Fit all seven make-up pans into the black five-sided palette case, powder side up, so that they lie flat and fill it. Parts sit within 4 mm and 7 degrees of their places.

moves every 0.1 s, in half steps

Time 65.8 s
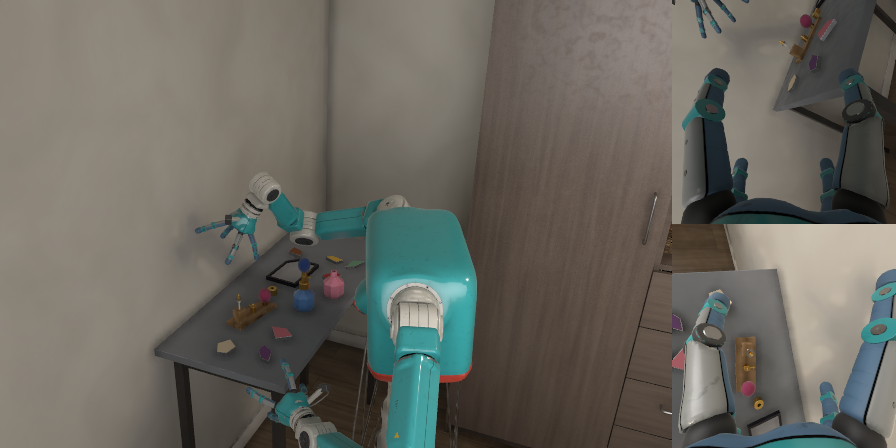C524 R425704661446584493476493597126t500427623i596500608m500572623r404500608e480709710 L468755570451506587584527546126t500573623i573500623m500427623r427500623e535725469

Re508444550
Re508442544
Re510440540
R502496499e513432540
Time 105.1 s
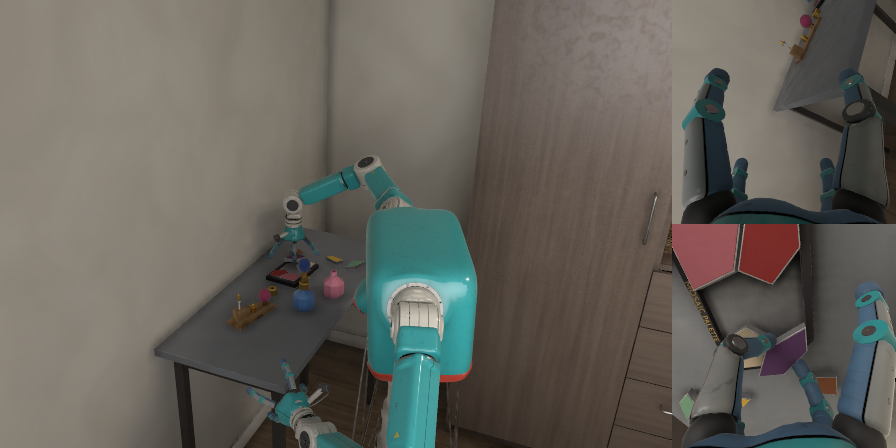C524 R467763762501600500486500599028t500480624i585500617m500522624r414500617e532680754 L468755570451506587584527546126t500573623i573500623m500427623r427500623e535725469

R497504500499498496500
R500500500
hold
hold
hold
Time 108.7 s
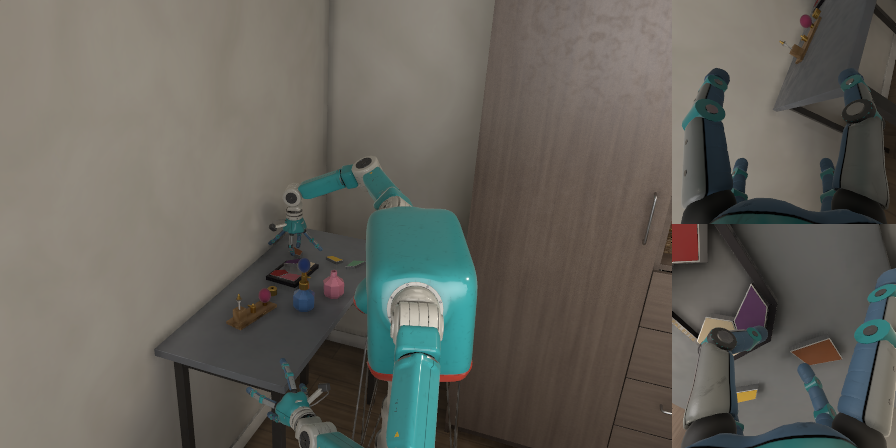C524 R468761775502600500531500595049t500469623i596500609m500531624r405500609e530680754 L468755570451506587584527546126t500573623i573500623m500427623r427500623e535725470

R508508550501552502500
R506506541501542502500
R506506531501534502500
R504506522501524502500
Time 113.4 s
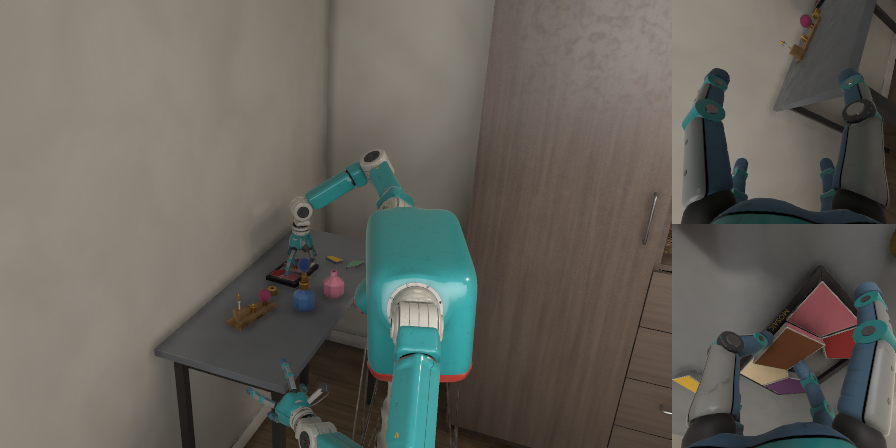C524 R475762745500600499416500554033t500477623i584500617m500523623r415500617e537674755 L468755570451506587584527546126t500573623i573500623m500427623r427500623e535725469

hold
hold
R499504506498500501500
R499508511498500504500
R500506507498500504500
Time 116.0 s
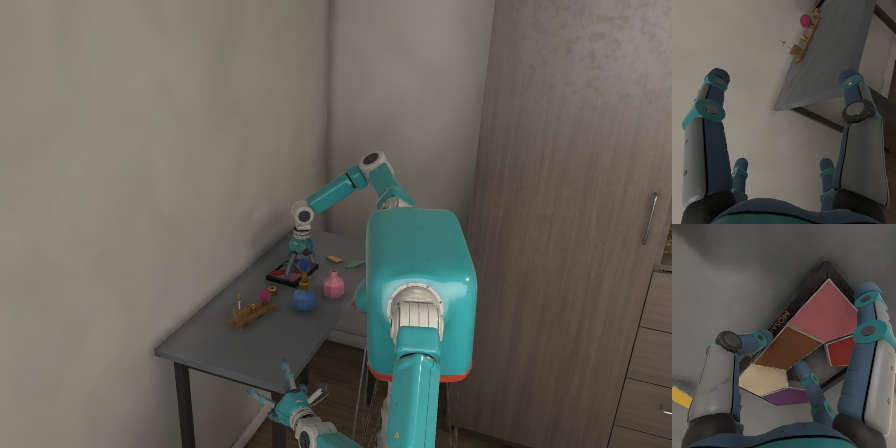C524 R475767746497600497416499553037t500475623i584500617m500525624r415500617e537676755 L468755570451506587584527546126t500573623i573500623m500427623r427500623e535725469

Rt500496500m500504500
Rt500497500i505500497r495500497
Ri507500495r493500495
Ri508500495r492500495
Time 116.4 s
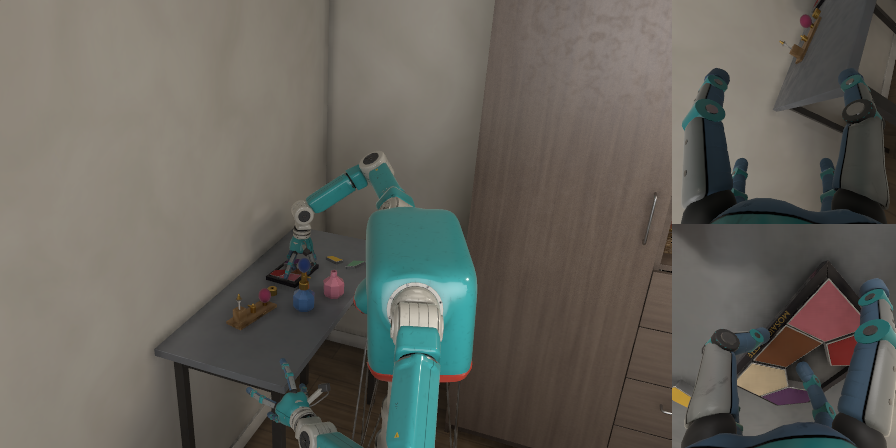C524 R475767746497600497415499553044t500472623i588500614m500528624r411500614e537676755 L468755570451506587584527546126t500573623i573500623m500427623r427500623e535725469

Ri507500495r493500495
Ri505500496r495500496
Ri504500497m500500499r497500497
Rr497500497
Rr497500497
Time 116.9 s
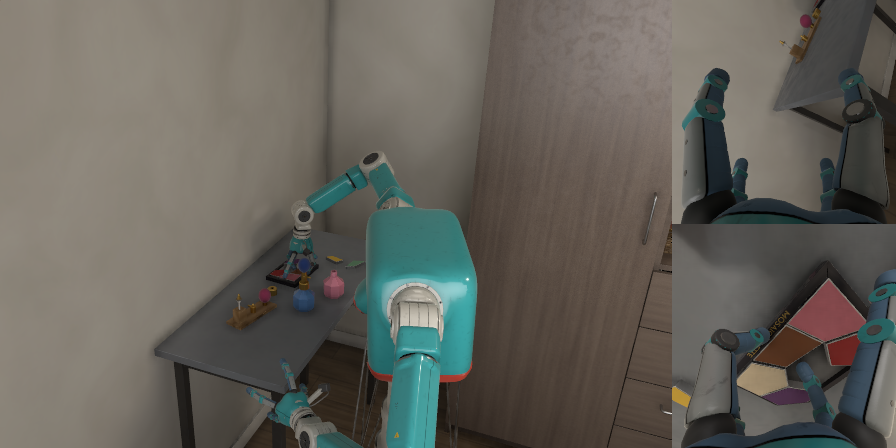C524 R475767746497600497415499553043t500472623i596500609m500528623r407500611e537676755 L468755570451506587584527546126t500573623i573500623m500427623r427500623e535725469

hold
Rr497500497
hold
R502496499
R502486499
R504474502
R518466507503502500500
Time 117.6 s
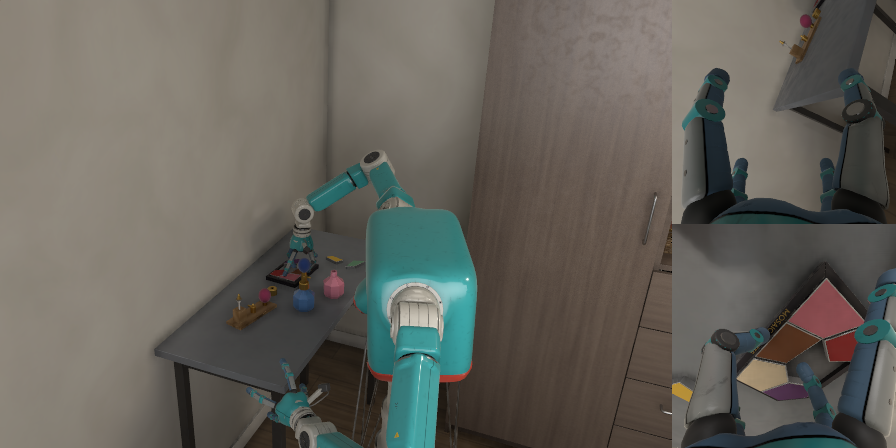C524 R475765746497600497416499554044t500472623i596500609m500529623r407500611e538674755 L468755570451506587584527546126t500573623i573500623m500427623r427500623e535725469

R535466513505504504500t500501500m500499500
R557478522514504509500
R573490527525504516500
R582496531529506518500
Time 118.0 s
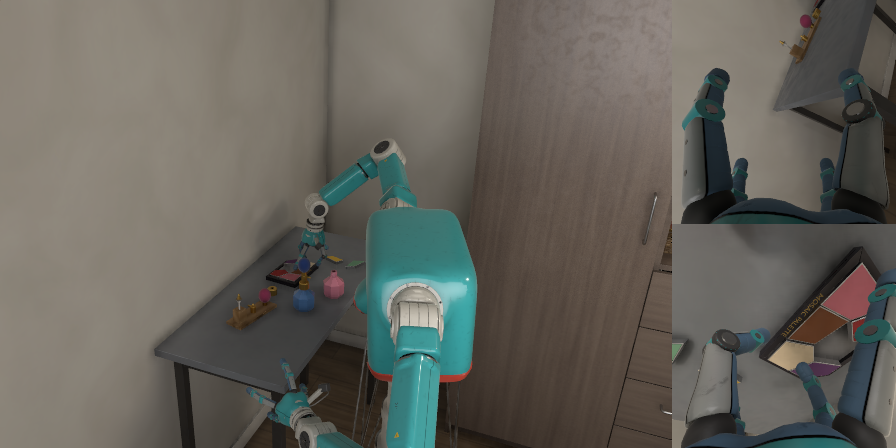C524 R486760751491599509418487555042t500472623i596500609m500528623r407500611e548663753 L468755570451506587584527546126t500573623i573500623m500427623r427500623e535725469

R584496531525506516500
R590498532509506506500
R592502535492506493500
R584506537481504485500e522476486
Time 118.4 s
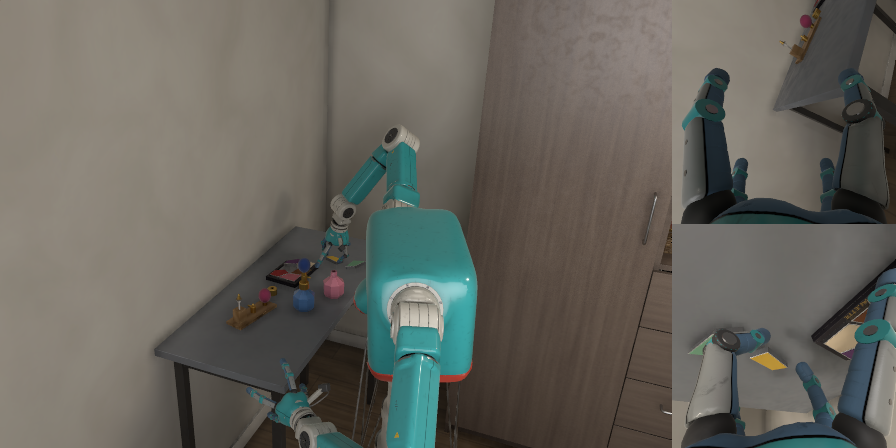C524 R503759757486597519421478557042t500472623i596500609m500528623r407500611e555650747 L468755570451506587584527546126t500573623i573500623m500427623r427500623e535725469

R573510532475504481500
R561512527477504483500
R554514521482504486500
R539514515490502493500
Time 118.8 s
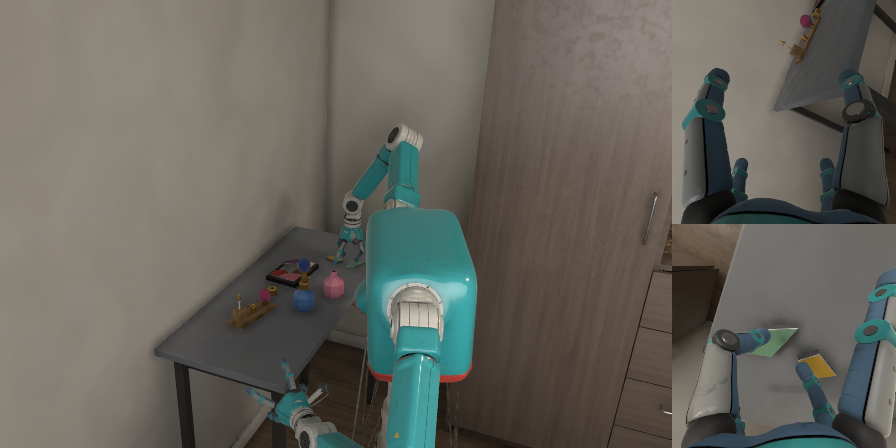C524 R519763763499600502422498562042t500472623i596500609m500528623r407500611e557650747 L468755570451506587584527546126t500573623i573500623m500427623r427500623e535725469

R526512511
R514506505
hold
hold
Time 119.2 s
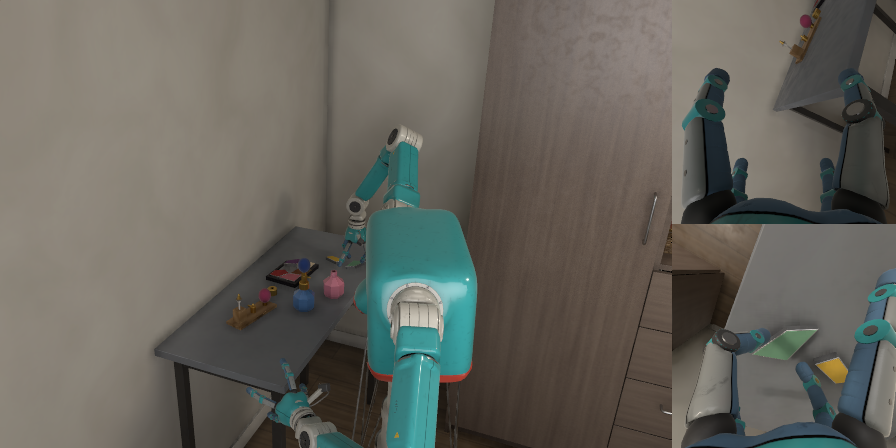C524 R523764765500600500422500562042t500472623i596500609m500528623r407500611e558650747 L468755570451506587584527546126t500573623i573500623m500427623r427500623e535725469

hold
R500506500500502500500
R500516500
R500518500
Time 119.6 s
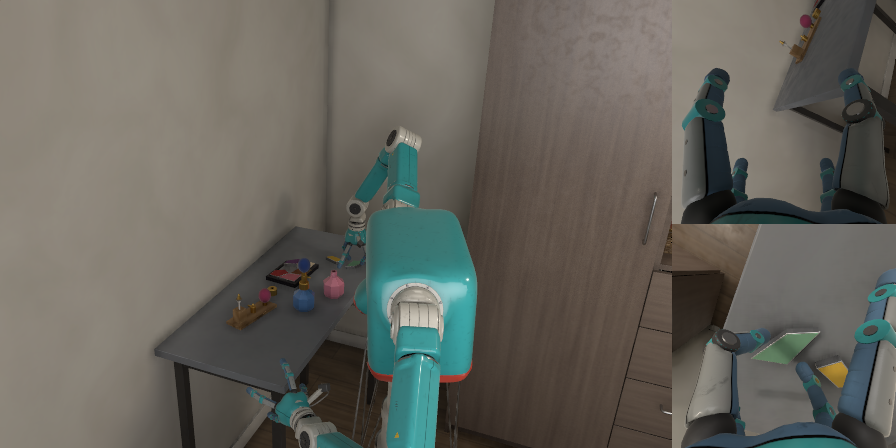C524 R523767765500600500422500563042t500472623i596500609m500528623r407500611e557652748 L468755570451506587584527546126t500573623i573500623m500427623r427500623e535725469

R500516500t500505500m500496500
R500512500
R500506500t500506500m500496500
R500502500t500506500m500496500
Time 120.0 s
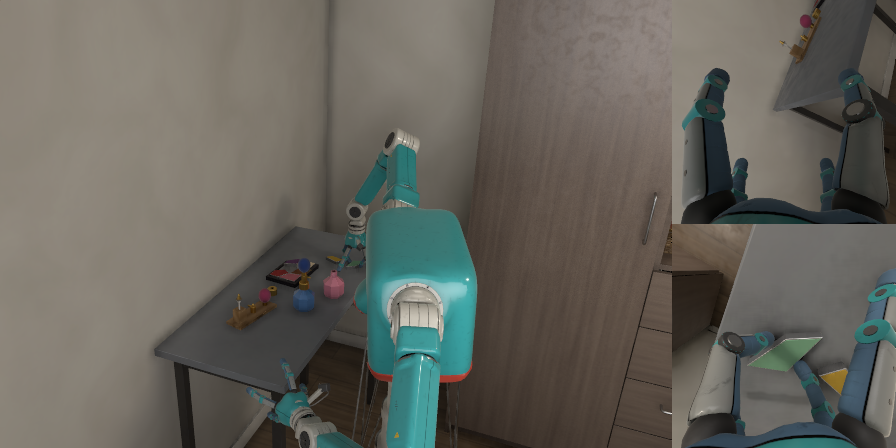C524 R523769765500600500422500563034t500477623i596500609m500524623r407500611e556654749 L468755570451506587584527546126t500573623i573500623m500427623r427500623e535725469

Rt500506500m500496500
Rt500506500m500495500
Rt500502499m500499499
Rt500504497i498500501m500494497r498500498
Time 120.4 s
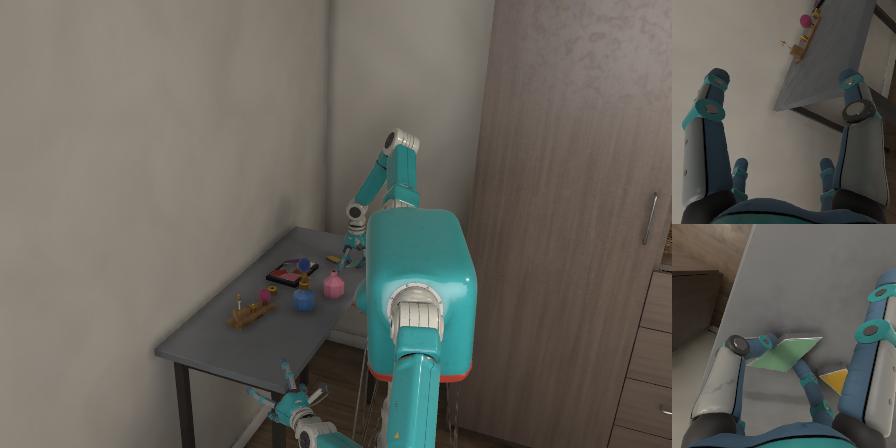C524 R523770765500600500422500563028t500481624i596500609m500523623r407500611e556654749 L468755570451506587584527546126t500573623i573500623m500427623r427500623e535725469

Ri496500503r501500500
R500496500t500505498i496500504m500492498r501500501
R500486500i495500504m500493498r501500501
R497474500i495500504
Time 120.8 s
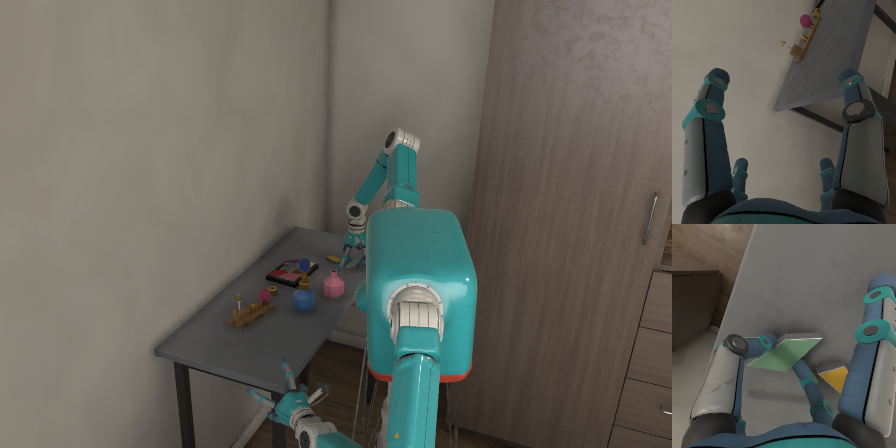C524 R523768765500600500422500563027t500482623i591500613m500522623r410500614e556653749 L468755570451506587584527546126t500573623i573500623m500427623r427500623e535725469

R476470495i495500504
R447470490
R419472484500498500500i497500502r501500501
R403474481500496500500i499500500
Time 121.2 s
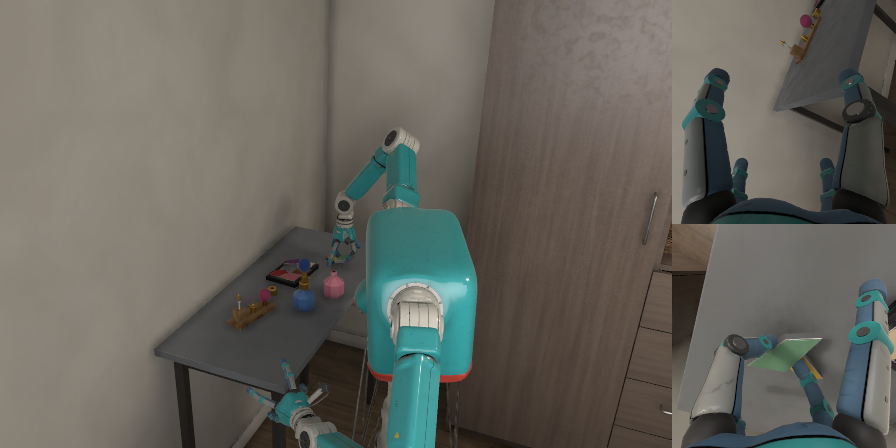C524 R510762762500600500422500562027t500482623i587500616m500522623r410500614e555653749 L468755570451506587584527546126t500573623i573500623m500427623r427500623e535725469

R394476480
R393480479500498500500i499500501
R393484479500498500500
R393490479500496500500
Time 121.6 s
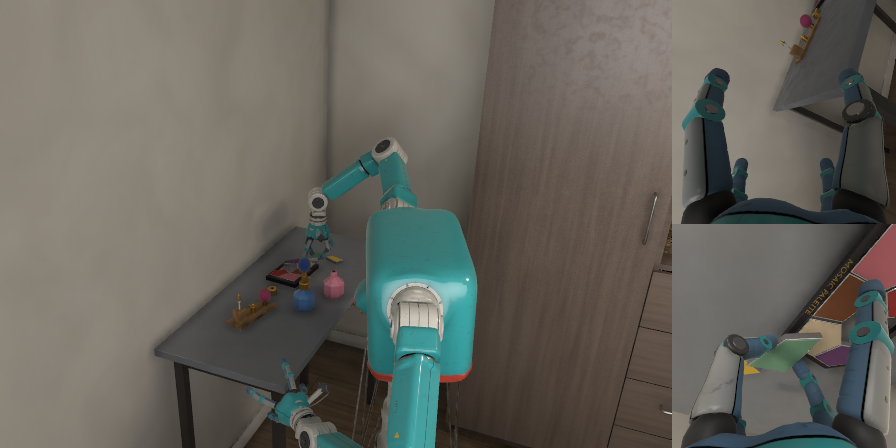C524 R486759758501600500420501560027t500482623i587500616m500522623r410500614e547663753 L468755570451506587584527546126t500573623i573500623m500427623r427500623e535725469

R393498479i499500500
R399504479501498502500i502500499
R414510483501498502500
R433512486500498500500i499500500
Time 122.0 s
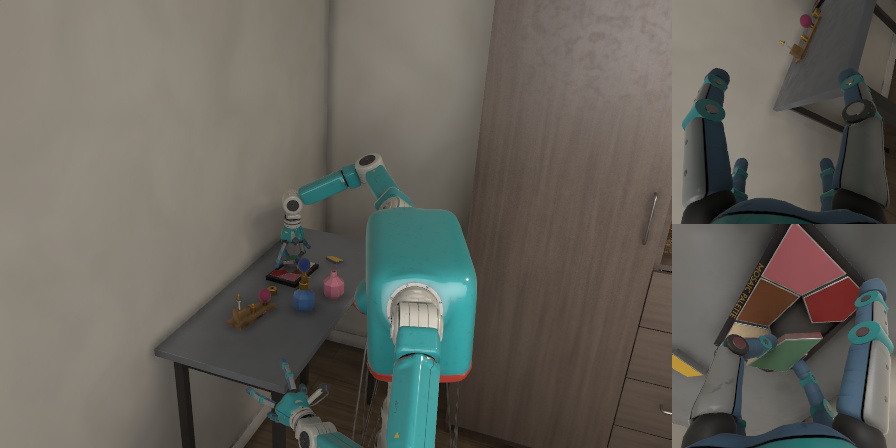C524 R467760754501600500419501559027t500482623i588500616m500522623r410500614e533678754 L468755570451507587584527546126t500573623i573500623m500427623r427500623e535725469

R454512490500498500500i500500499
R472510493e471516495
R488506497i499500501
hold
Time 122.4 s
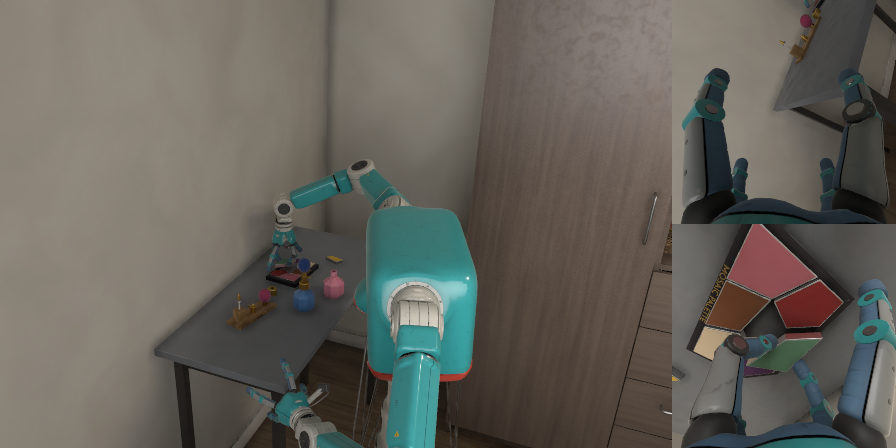C524 R460763753501600500419501558027t500482623i587500616m500522623r410500614e527682753 L468755570451506587584527546126t500573623i573500623m500427623r427500623e535725470

hold
hold
Ri500500499
hold
R501496502
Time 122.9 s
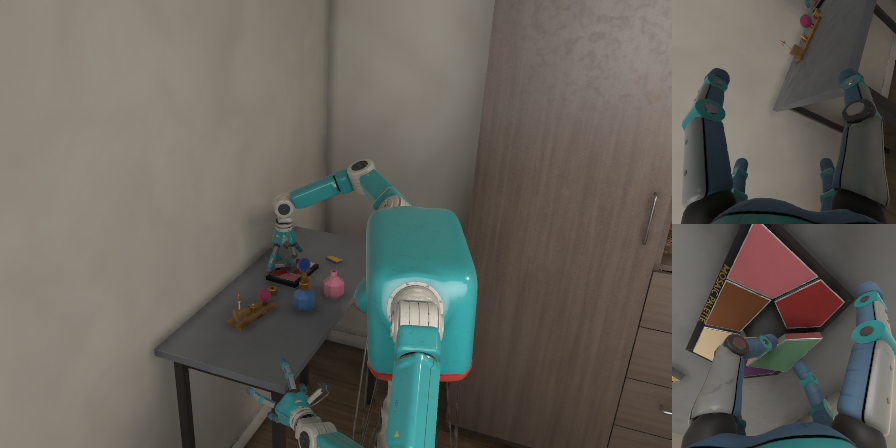C524 R460763753501600500419501558027t500482623i585500617m500522623r410500614e527682753 L468755570451506587584527546126t500573623i573500623m500427623r427500623e535725470

Ri501500500
hold
hold
R502502499501500502500
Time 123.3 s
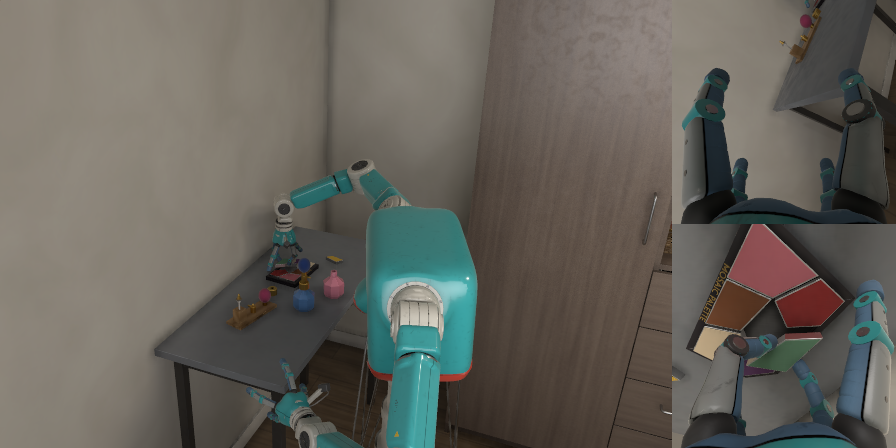C524 R460763753501600500419501558027t500482623i586500617m500522623r410500614e527682753 L468755570451506587584527546126t500573623i573500623m500427623r427500623e535725470

R503506498504500502500
R503504498
Ri501500499
hold
hold
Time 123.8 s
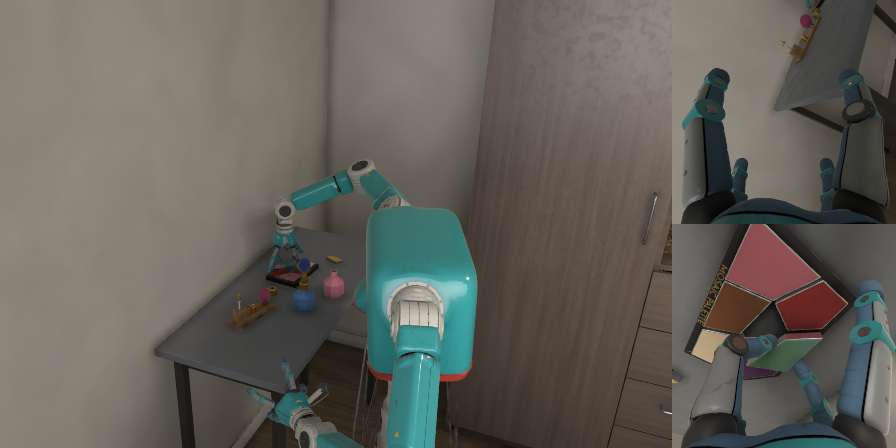C524 R460764753500600502419499558027t500482623i586500616m500522623r410500614e527683753 L468755570451506587584527546126t500573623i573500623m500427623r427500623e535725470

R500498500498500501500i499500500
R500500500
R502504499
R502508499
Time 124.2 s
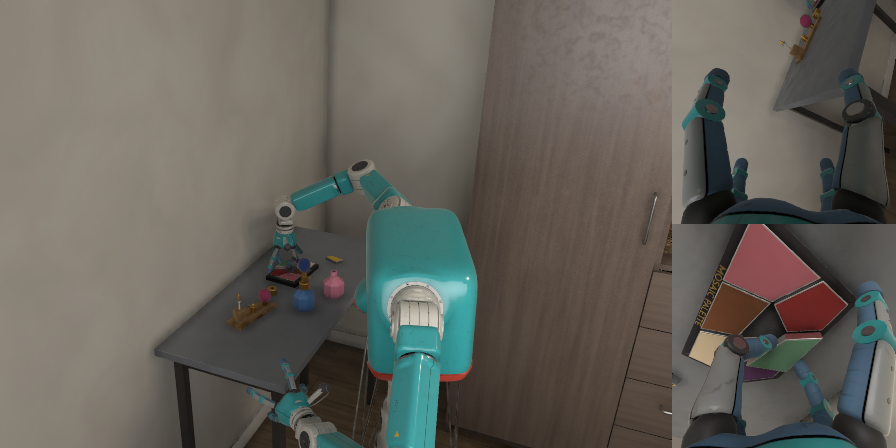C524 R460765752499600501419499558027t500482623i585500617m500522623r410500614e527683753 L468755570451506587584527546126t500573623i573500623m500427623r427500623e535725470

R502510499
R500508500
R500504500
R498500501t500503499m500495498
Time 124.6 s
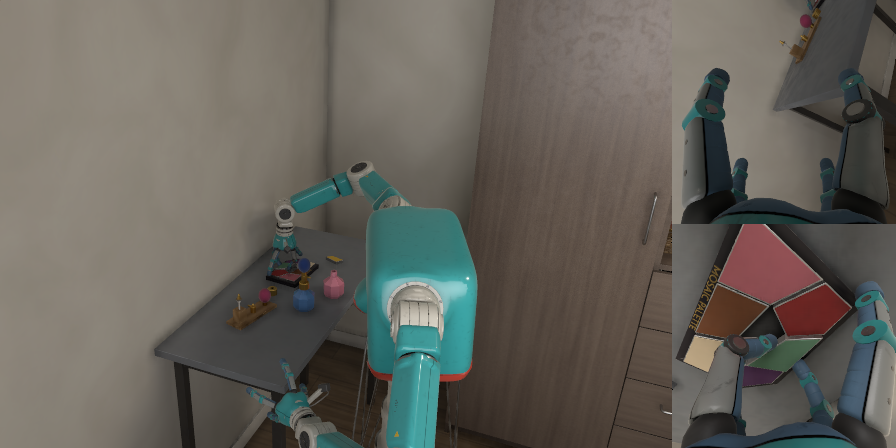C524 R460767752499600501419499558027t500482623i585500617m500522623r410500614e526684753 L468755570451506587584527546126t500573623i573500623m500427623r427500623e535725470

Rt500501500m500498500
Rt500499500m500501500
Rt500498500m500502500
Rt500497500m500504500
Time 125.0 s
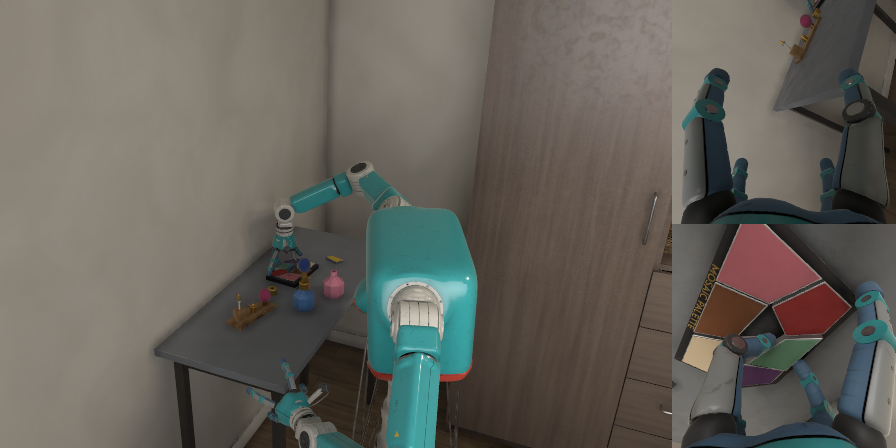C524 R460767753499600501419499558030t500480624i585500617m500524623r410500614e526684753 L468755570451506587584527546126t500573623i573500623m500427623r427500623e535725470

Rt500496500m500504500
Rt500495500i505500497m500502500r497500498
Ri507500495r495500496
Ri509500494m500499500r496500497
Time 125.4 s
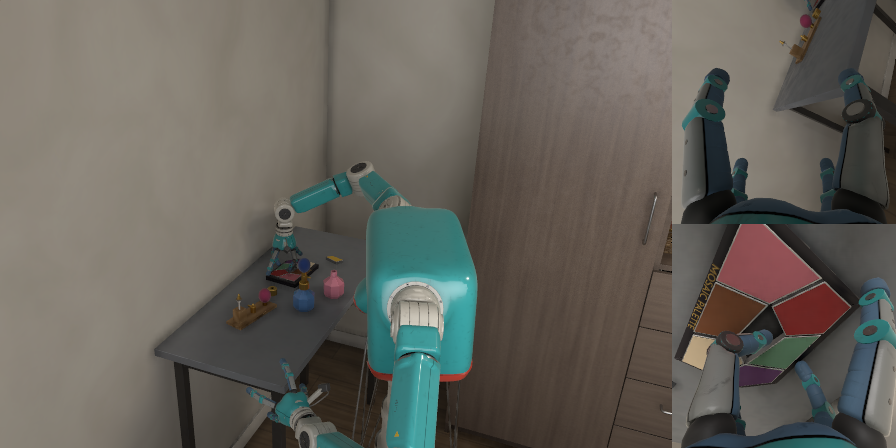C524 R460767753499600501419499558038t500475624i589500614m500526623r408500612e526684753 L468755570451506587584527546126t500573623i573500623m500427623r427500623e535725470

Ri507500495r497500497
Ri505500496r497500497
Rr497500497
hold
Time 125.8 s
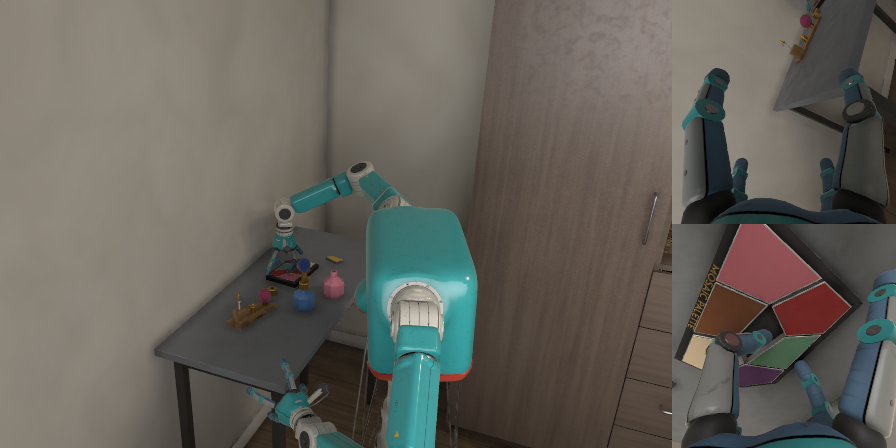C524 R460767753499600501419499558038t500474624i595500609m500525623r405500609e526684753 L468755570451506587584527546126t500573623i573500623m500427623r427500623e535725470

Ri501500499
Ri501500499
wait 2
R501486502
R503474500500498500500
R511466504500492500500
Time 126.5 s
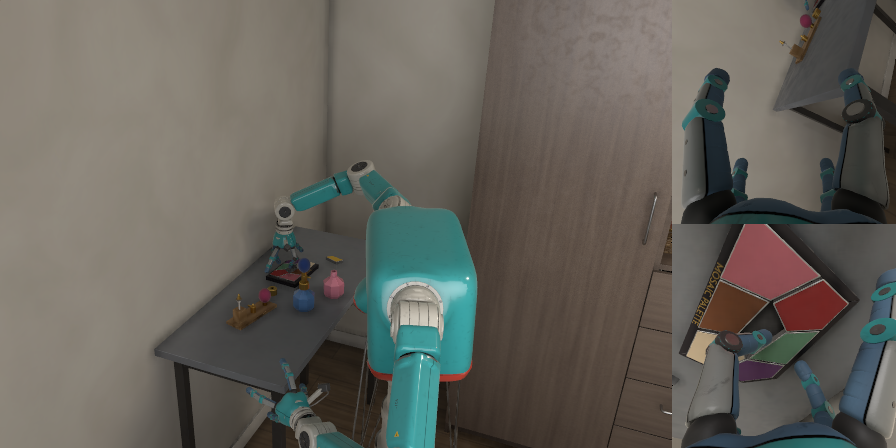C524 R460764753499600501418499558038t500474624i596500608m500525623r404500608e527683753 L468755570451506587584527546126t500573623i573500623m500427623r427500623e535725470

R522466509501482502500
R535476516508468504500
R550490522515456506500
R557496525520450510500
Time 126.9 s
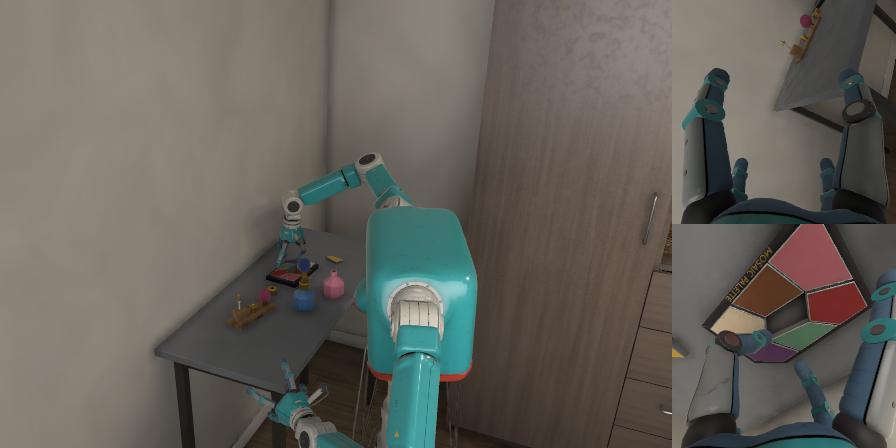C524 R467760756496600506408494538038t500474624i596500608m500525623r404500608e535676754 L468755570451506587584527546126t500573623i573500623m500427623r427500623e535725470

R559498525524448512500
R559498525524446509500
R561496527522444503500
R563498530514444495500
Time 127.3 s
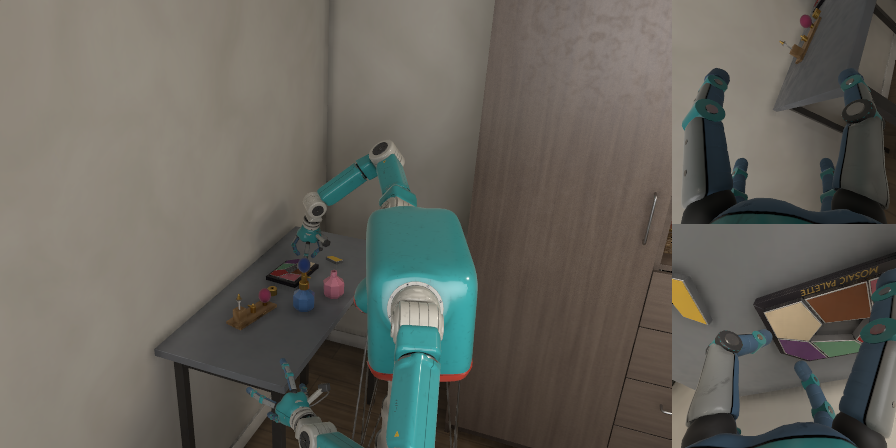C524 R480760762484597520401485496038t500474624i596500608m500525623r404500608e546665753 L468755570451506587584527546126t500573623i573500623m500427623r427500623e535725470

R563500530503444485500
R560502529493446478500
R556504530486448475500
R553508527483450478500
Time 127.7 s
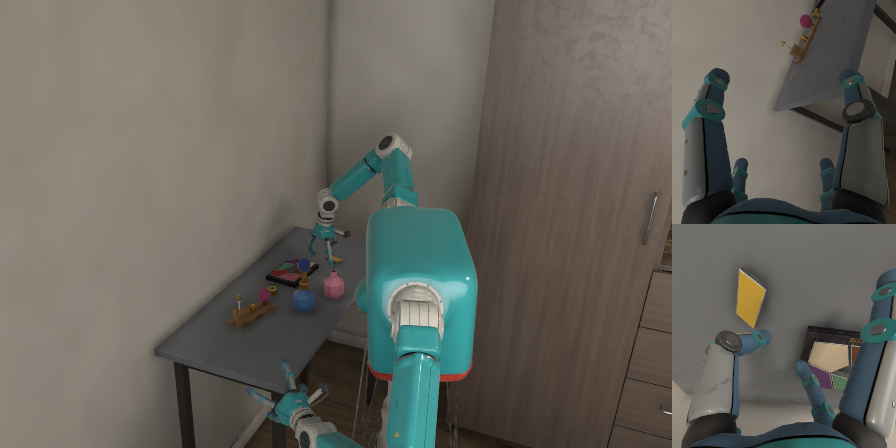C524 R493760768491599511410497457038t500474624i596500608m500525623r404500608e550659752 L468755570451506587584527546126t500573623i573500623m500427623r427500623e535725470

R551510524483452481500
R543510520489458486500
R535510516494466492500
R524508512496476495500
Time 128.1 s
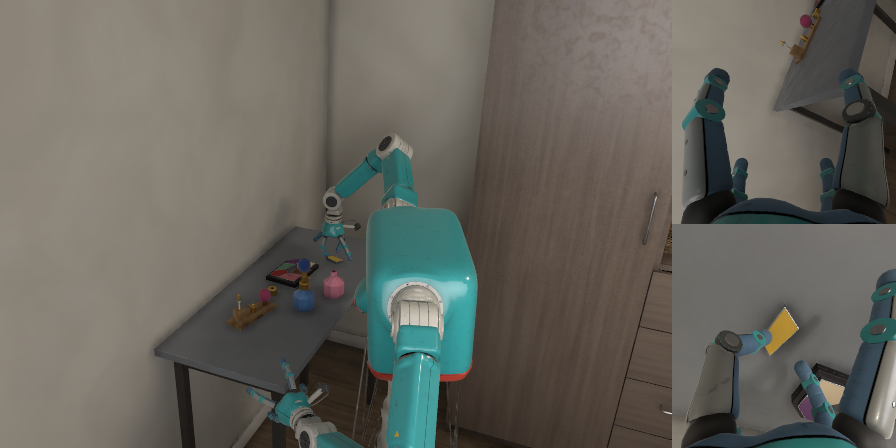C524 R503763772499600501427500432038t500474624i596500608m500525623r404500608e551659752 L468755570451506587584527546126t500573623i573500623m500427623r427500623e535725470

R517508509499486498500
R508504504499492498500
R503500500
hold
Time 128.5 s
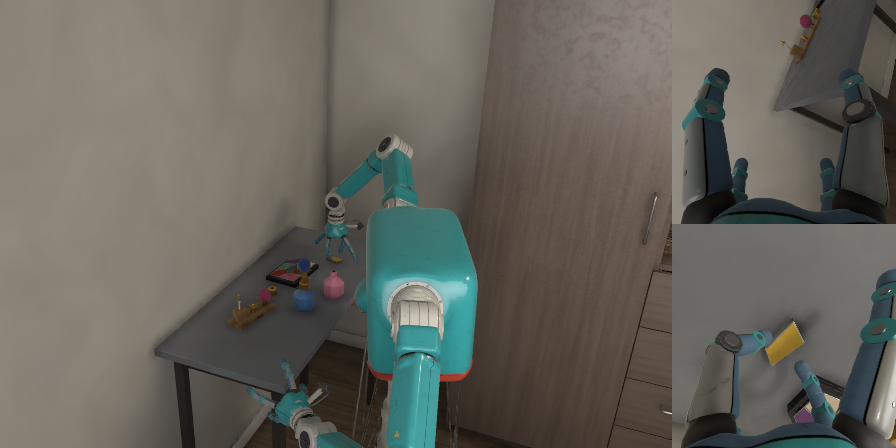C524 R505764774501600500432501427038t500474624i596500608m500525623r404500608e551660752 L468755570451506587584527546126t500573623i573500623m500427623r427500623e535725470

hold
hold
hold
R499498498
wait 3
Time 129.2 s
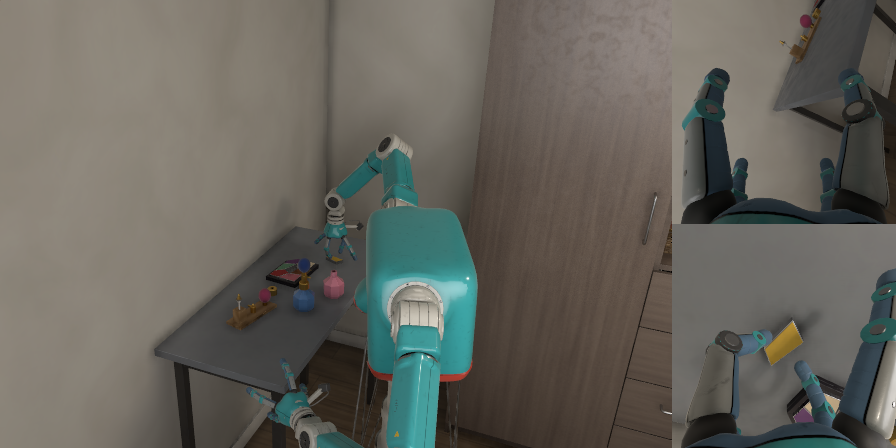C524 R505764773501600500432501427038t500474624i596500608m500525623r404500608e550660752 L468755570451506587584527546126t500573623i573500623m500427623r427500623e535725470

R502508499501502502500
R500516497
R500518497
R500516500t500505500m500495500
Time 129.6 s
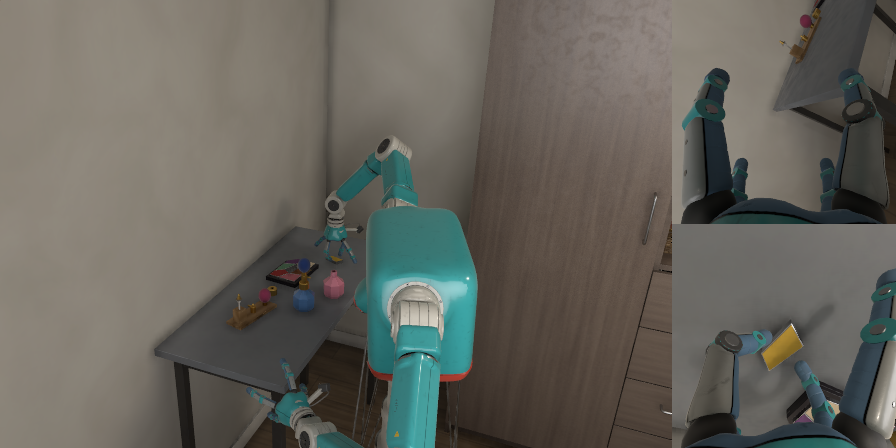C524 R505767773500600500431500427038t500474624i596500608m500525623r404500608e550662753 L468755570451506587584527546126t500573623i573500623m500427623r427500623e535725470

R501512502t500506500
R501506502t500506500m500495500
Rt500506500m500494500
R502500499t500506500m500494500
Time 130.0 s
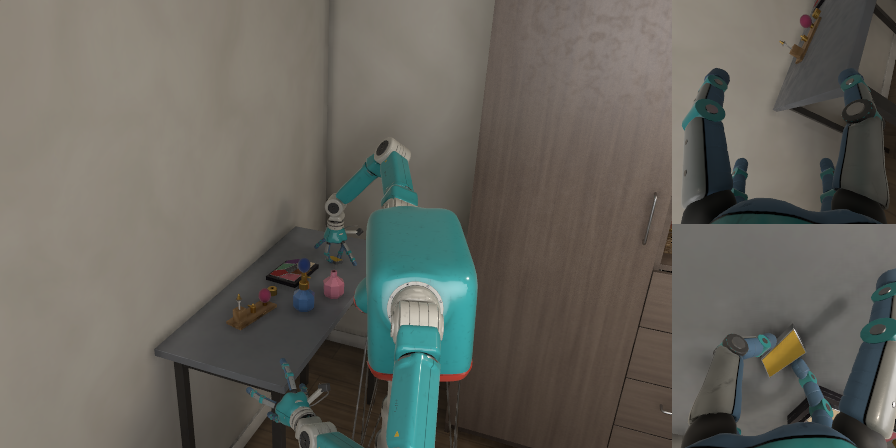C524 R505769773500600500431501427026t500481624i596500608m500521623r404500608e549663753 L468755570451506587584527546126t500573623i573500623m500427623r427500623e535725470

Rm500497500
Rt500504497i499500501m500494497r501500501
Rt500505497i496500503m500493496r504500503
Rt500504497i495500504r505500504
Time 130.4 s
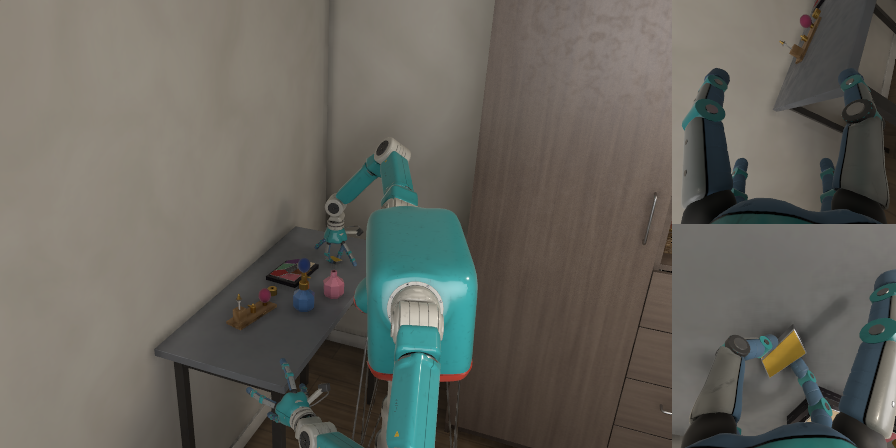C524 R505770773500600500431501427024t500482623i594500610m500519623r406500610e549663753 L468755570451506587584527546126t500573623i573500623m500427623r427500623e535725470

R500496500i495500504r505500504
R500486500i496500503r504500503
R497474500500504500500i496500503r504500503
R488470494502514499500i496500503m500494498r504500503
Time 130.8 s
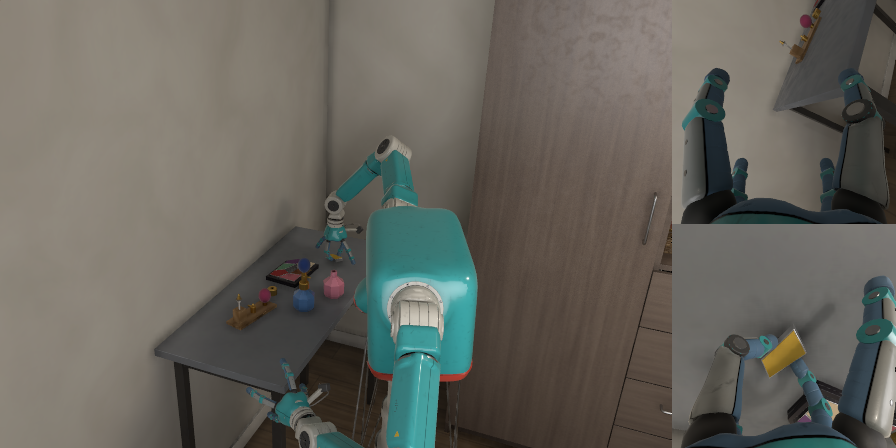C524 R504766773501600501429501429024t500482623i589500614m500519623r411500614e550662753 L468755570451506587584527546126t500573623i573500623m500427623r427500623e535725470

R476474485500528500500
R463478475500544500500i496500503r504500503
R454480470501554502500
R449482466501560502500
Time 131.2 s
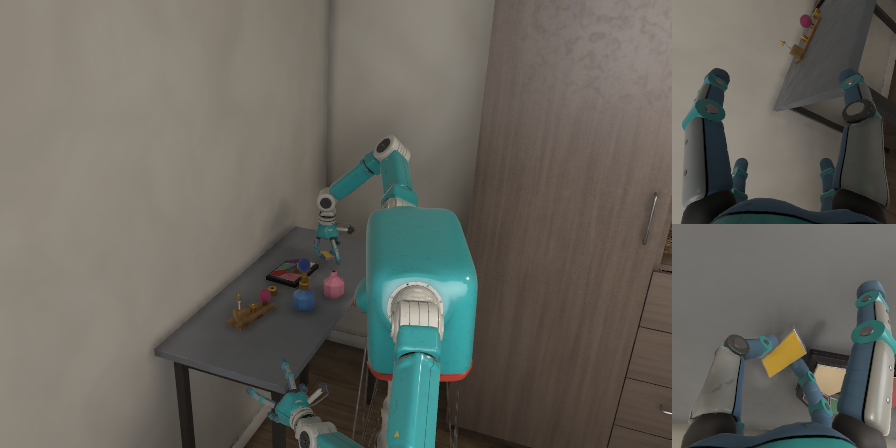C524 R496762767501600501410501457024t500482623i586500617m500519623r414500617e549662753 L468755570451506587584527546126t500573623i573500623m500427623r427500623e535725470

R445484464500564500500
R444488463500566500500
R444492463501568502500
R445496464501568502500
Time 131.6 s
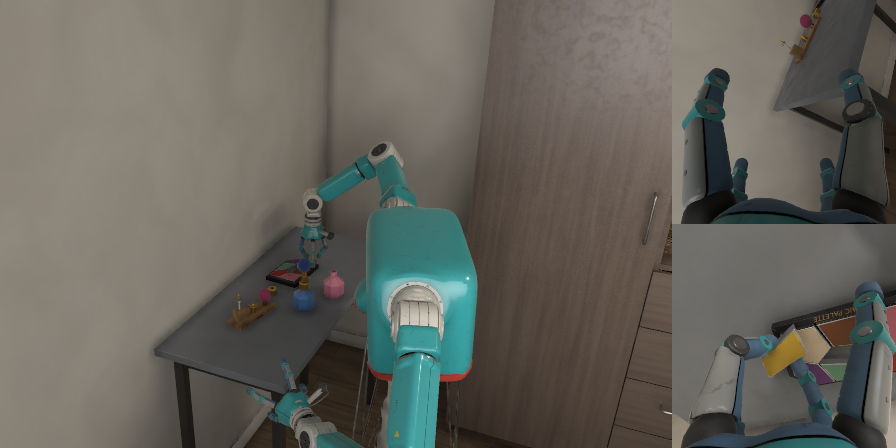C524 R483760759501600501400501505024t500482623i585500617m500519623r415500617e544667754 L468755570451506587584527546126t500573623i573500623m500427623r427500623e535725470

R445496464500566503500
R448498465500562503500
R453502468500558500500e462528499
R459504473500550500500e462520496
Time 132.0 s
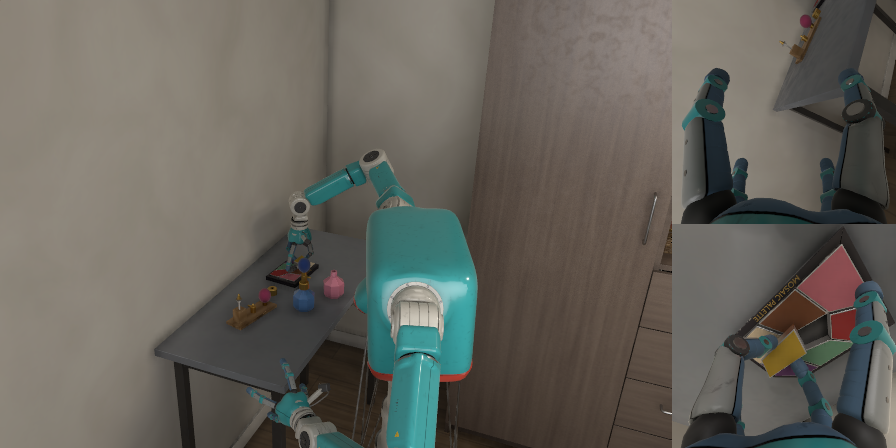C524 R472761752501600500412501548024t500482623i585500617m500519623r415500617e537674755 L468755570451506587584527546126t500573623i573500623m500427623r427500623e535725470

R467504477500540500500e473522498
R479504486500528500500e482520499
R488506491500518500500e486510498
hold
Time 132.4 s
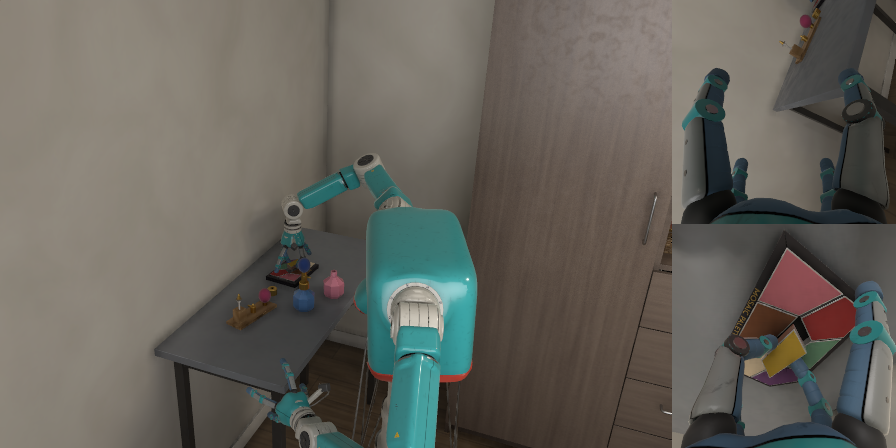C524 R468762749501600500423501563024t500482623i585500617m500519623r415500617e532678754 L468755570451506587584527546126t500573623i573500623m500427623r427500623e535725469

R499498498
hold
hold
R496504498
R495508496501500502500
